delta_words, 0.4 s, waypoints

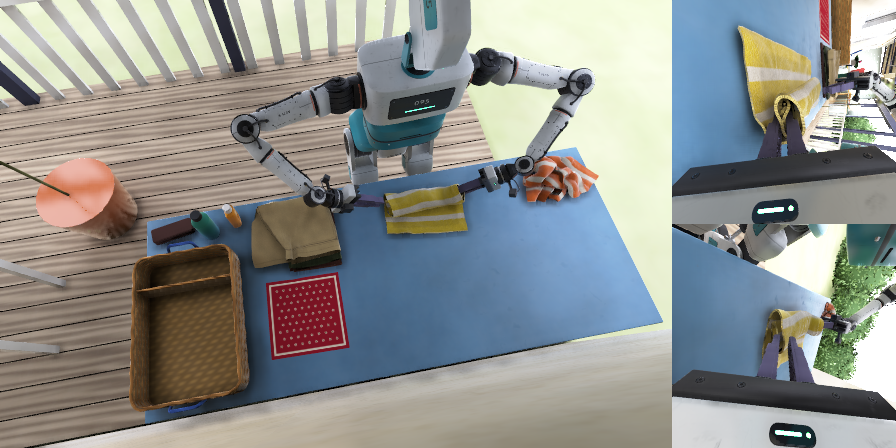R 119 1230 578, 85 50 15, 49 -86 9, 16. L 398 1261 622, -85 50 -15, -49 -87 -8, 9. Base. Camera 1296, -3 93 37, 100 3 0

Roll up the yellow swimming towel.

R right 0 tipnear 24 ccw 14 tipright 4 open 43 L right 0 tipaway 0 close 3 B500500500
